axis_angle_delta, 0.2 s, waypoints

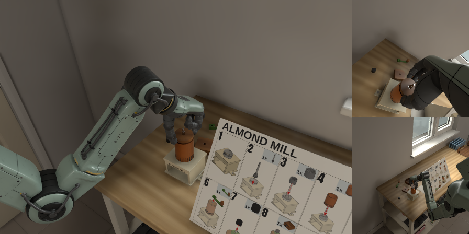R 574 -265 162, 0 0 -100, 96 -29 0, 50, tips 20 20 149, 30 89 150, 8 90 150, -13 52 68. Camera 24 -589 727, 66 42 -62, 49 -87 -6

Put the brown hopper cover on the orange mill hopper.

position: 0.0 0.0 -0.3; gripper: 3.6; thumb: 0.1 1.4 -0.2; index: -0.1 -0.7 -0.1; middle: 0.0 -0.7 -0.2; ring: 0.0 0.0 0.0
